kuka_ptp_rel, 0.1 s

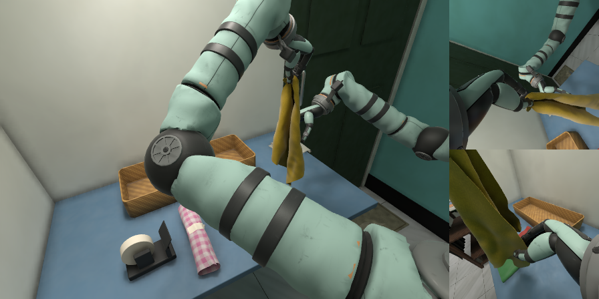R joints 67 24 -20 80 117 -98 63, 534 23 1004, -60 57 -56, 76 62 -18, 9, tips 13 27 105, 18 49 106, 4 49 106. L joints 100 58 -42 94 132 -89 0, 520 69 1191, 31 -11 -94, -7 99 -14, 0, tips 12 -31 105, 17 -40 105, 3 -39 106. Torso joints 195. Base. Camera 88 427 1370, 77 -31 -56, -42 -91 -8

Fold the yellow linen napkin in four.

R: GRIP(0.0)
R: SET_thumb({thumb_x 0.0, thumb_y 1.3, thumb_z -0.5})
R: SET_index({index_x 0.0, index_y -1.7, index_z -0.4})
R: SET_middle({middle_x 0.0, middle_y -1.7, middle_z -0.5})
